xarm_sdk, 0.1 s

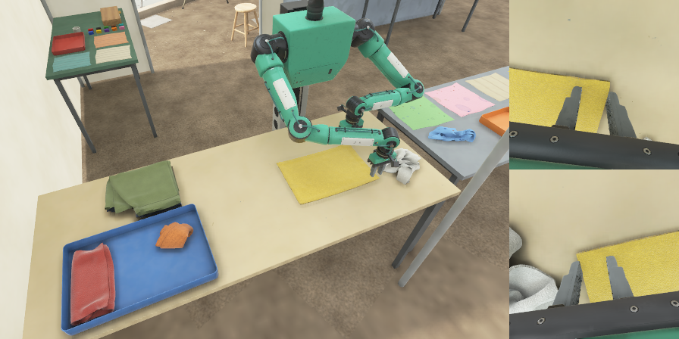R 594 108 825, 0 0 -100, 0 -100 0, 32. L 341 111 826, -1 0 -100, 0 100 0, 32. Base. Camera 1335 -742 1870, -66 23 -72, 34 94 -2
right.set_servo_cartesian([594.3, 107.5, 825.0, 179.9, 0.1, 0.3])
right.set_gripper_position(247)
left.set_servo_cartesian([341.3, 111.1, 826.4, 179.9, -0.4, -179.8])
left.set_gripper_position(249)
base.move(0.0, 0.0, 0.0)

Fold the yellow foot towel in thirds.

right.set_servo_cartesian([594.3, 108.0, 817.0, 179.9, 0.0, 0.3])
left.set_servo_cartesian([340.3, 111.0, 817.6, 179.9, -0.4, -179.9])
